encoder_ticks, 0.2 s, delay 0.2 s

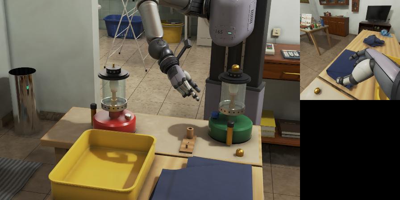R joints 110 20 41 79 27 -19 -36, 587 71 231, -24 69 -68, 95 32 0, 41, tips 12 3 104, 12 75 105, 5 37 62, -9 34 55. Torso joints 825. Base. Camera 1799 522 720, -83 -42 -37, -46 89 2
3301,2272,2520,2942,2350,1836,1637,41,12,3,104,12,75,105,5,37,62,-9,34,55,825,0,0,2048

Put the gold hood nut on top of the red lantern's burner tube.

3148,2166,2574,2816,2320,1792,1564,41,12,3,104,12,76,105,5,37,62,-9,34,55,825,0,0,2048
